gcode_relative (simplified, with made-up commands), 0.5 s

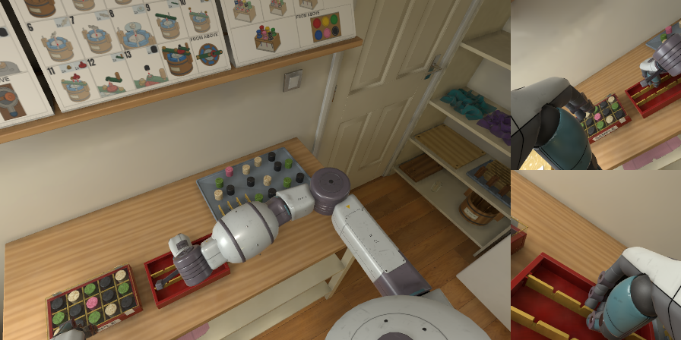R 702 218 44, 8 -1 -100, 100 -3 8, 2, tips 20 47 153, 33 69 154, 9 70 154. L 425 450 331, 0 -1 -100, -100 -1 0, 119, tips 21 14 152, 30 -130 154, 6 -130 154. Base. Camera 199 222 1024, 58 -32 -75, -47 -88 1

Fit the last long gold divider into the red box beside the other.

T1 G91 G1 X0.8 Y-2.0 Z28.0 A0.0 B0.0 C4.5 S17.2
T1 M100 (thumb) 0.9 -9.6 0.3
T1 M100 (index) 0.3 8.1 0.2
T1 M100 (middle) 0.2 6.9 0.3
